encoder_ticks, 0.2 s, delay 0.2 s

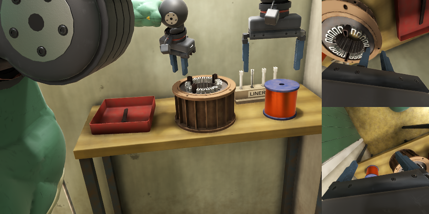R joints -6 136 -23 129 117 -42 20, 496 -550 253, 0 0 -100, 0 100 0, 110. L joints 88 1 -95 91 -110 85 -118, 713 -290 182, 29 0 -96, 47 87 15, 30. Torso joints 858. Base. Camera -243 -417 492, 89 19 -42, 17 -98 -10
1977,3591,1786,3521,3380,1570,2278,110,3049,2056,967,3086,801,3020,710,30,858,0,0,2048

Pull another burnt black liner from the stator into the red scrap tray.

1977,3592,1787,3523,3380,1570,2280,110,3021,1923,1014,2837,942,3042,435,30,858,0,0,2048
